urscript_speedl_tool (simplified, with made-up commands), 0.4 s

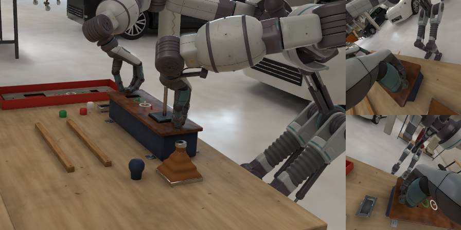R -146 485 1793, -1 100 1, 96 1 28, 15, tips 22 40 153, 30 75 154, 5 75 154. L 46 485 1431, -2 100 0, -20 -1 -98, 14, tips 24 -40 152, 31 -76 154, 5 -74 154. Base. Camera 606, 2 31 95, 100 -6 0

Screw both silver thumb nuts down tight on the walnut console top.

right: speedl(in_tool([-0.003, 0.005, 0.001, 0.00, 0.00, 1.99]), a=5)
right: rq_move(255)
right: set_thumb([0.000, 0.000, 0.000])
right: set_index([0.000, 0.000, 0.000])
right: set_middle([0.000, 0.000, 0.000])
left: speedl(in_tool([0.000, 0.003, 0.000, 0.00, -0.01, 1.99]), a=5)
left: rq_move(255)
left: set_thumb([-0.003, 0.000, -0.001])
left: set_index([0.000, 0.000, 0.000])
left: set_middle([0.000, 0.000, 0.000])
set_base([0.000, 0.000, 0.000])
